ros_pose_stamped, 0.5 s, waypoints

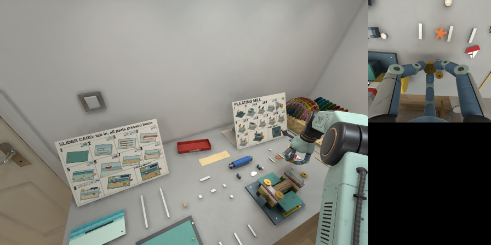R 470 -404 76, 0 0 -100, -14 -99 0, 21, tips 0 -18 145, 16 10 145, -16 10 145. Base. Camera 62 201 668, 79 -8 -60, -10 -100 0
pose: {position: {x: 0.4700, y: -0.4042, z: 0.0762}, orientation: {x: 0.997, y: -0.071, z: 0.000, w: 0.000}}
gripper: {position: 0.0211}
thumb: {thumb_x: 0.0000, thumb_y: -0.0183, thumb_z: 0.1450}
index: {index_x: 0.0162, index_y: 0.0098, index_z: 0.1451}
middle: {middle_x: -0.0155, middle_y: 0.0099, middle_z: 0.1453}
base: {forward: 0.0000, left: 0.0000, turn_left: 0.000}

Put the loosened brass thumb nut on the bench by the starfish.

pose: {position: {x: 0.4702, y: -0.4037, z: 0.0176}, orientation: {x: 0.998, y: -0.069, z: 0.002, w: 0.001}}
gripper: {position: 0.0062}
thumb: {thumb_x: 0.0000, thumb_y: -0.0109, thumb_z: 0.1415}
index: {index_x: 0.0016, index_y: 0.0033, index_z: 0.1371}
middle: {middle_x: -0.0030, middle_y: 0.0054, middle_z: 0.1393}
base: {forward: -0.0001, left: 0.0001, turn_left: 0.000}
